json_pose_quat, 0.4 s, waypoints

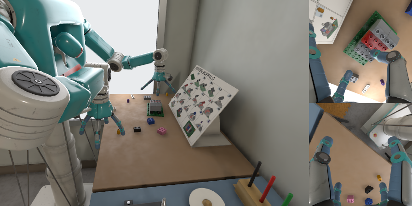R 273 -201 111, 0 1 -100, 0 100 1, 126, tips 0 -73 123, 72 0 123, 0 72 123, -72 0 123. L 503 225 107, 0 0 -100, -11 -99 0, 53, tips 0 34 123, 96 0 108, 0 -33 124, -97 0 108. Base. Camera 410 -724 478, 7 90 -42, 100 -5 6
{"right": {"position": [0.273, -0.201, 0.111], "rotation": [0.000, 0.000, 1.000, 0.005], "gripper": 0.126, "thumb": [0.000, -0.073, 0.123], "index": [0.072, 0.000, 0.123], "middle": [0.000, 0.072, 0.123], "ring": [-0.072, 0.000, 0.123]}, "left": {"position": [0.503, 0.225, 0.107], "rotation": [0.002, 0.998, -0.055, 0.001], "gripper": 0.053, "thumb": [0.000, 0.034, 0.123], "index": [0.096, 0.000, 0.108], "middle": [0.000, -0.033, 0.124], "ring": [-0.097, 0.000, 0.108]}, "base": [0.000, 0.000, 0.000]}

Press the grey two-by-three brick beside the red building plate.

{"left": {"position": [0.483, 0.281, 0.085], "rotation": [0.002, 1.000, -0.028, 0.001], "gripper": 0.029, "thumb": [0.000, 0.023, 0.123], "middle": [0.000, -0.022, 0.122]}}
